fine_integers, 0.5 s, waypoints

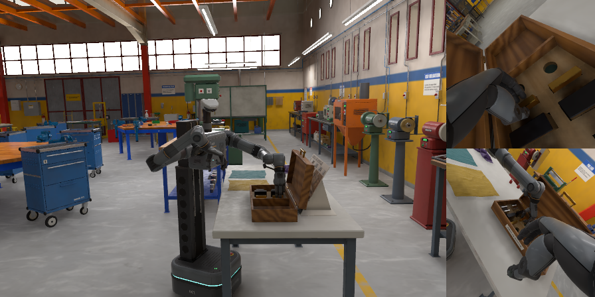R 342 -419 1046, 1 1 -100, 65 76 1, 60, tips 17 9 124, 27 85 125, 6 85 125, -13 40 67. L 614 -158 850, -4 11 -99, -41 90 12, 19, tips 17 -29 124, 25 -64 125, 6 -65 125, -14 -43 56. Base. Camera 1220 -2008 1429, -46 88 -15, 89 46 -3
34186,-41876,104649,10863,29385,140,5964,1684,865,12362,2699,8457,12494,560,8501,12465,-1313,4048,6675,61395,-15822,85018,6564,-30460,-1837,1864,1703,-2942,12356,2508,-6427,12457,560,-6484,12463,-1358,-4302,5617,0,0,0

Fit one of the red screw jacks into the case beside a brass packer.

34188,-41863,104656,10864,29385,138,5946,1695,881,12362,2656,8448,12486,560,8506,12461,-1314,4047,6686,61483,-16044,88193,6567,-30460,-1835,2141,1669,-2781,12354,2504,-6533,12458,560,-6593,12464,-1332,-4055,6618,2,0,-1
